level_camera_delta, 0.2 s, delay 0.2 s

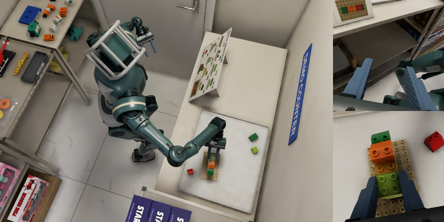R 173 1647 431, -12 75 -65, -98 0 19, 30. L -175 1598 1089, 40 47 -79, -89 0 -45, 46. Base. Camera 1741, -4 92 40, 100 5 0

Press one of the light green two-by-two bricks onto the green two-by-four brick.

R500499500500500500514 L500500500 B500500500
